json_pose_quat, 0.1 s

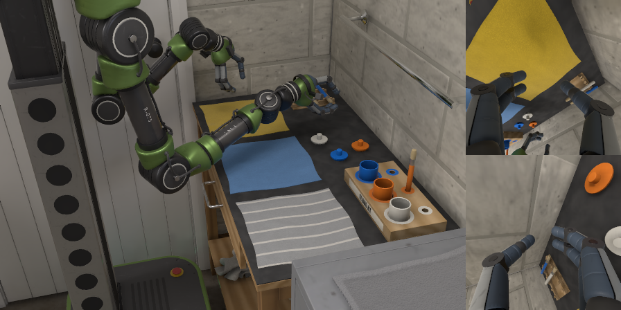R 670 22 927, 87 19 -45, -38 -32 -87, 27, tips 0 -22 146, 12 21 147, -12 21 147. L 428 252 919, 34 0 -94, 72 64 26, 54, tips 0 36 146, 12 -35 146, -12 -35 146. Base. Camera 90 -1339 1649, 17 83 -53, 97 -22 -5
{"right": {"position": [0.670, 0.022, 0.927], "rotation": [0.367, -0.721, 0.453, -0.375], "gripper": 0.027, "thumb": [0.000, -0.022, 0.146], "index": [0.012, 0.021, 0.147], "middle": [-0.012, 0.021, 0.147]}, "left": {"position": [0.428, 0.252, 0.919], "rotation": [0.157, 0.416, 0.893, 0.074], "gripper": 0.054, "thumb": [0.000, 0.036, 0.146], "index": [0.012, -0.035, 0.146], "middle": [-0.012, -0.035, 0.146]}, "base": [0.000, 0.000, 0.000]}

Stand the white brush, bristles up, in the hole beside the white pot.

{"right": {"position": [0.668, 0.068, 0.923], "rotation": [0.380, -0.719, 0.497, -0.302], "gripper": 0.026}, "left": {"thumb": [0.000, 0.036, 0.145]}}
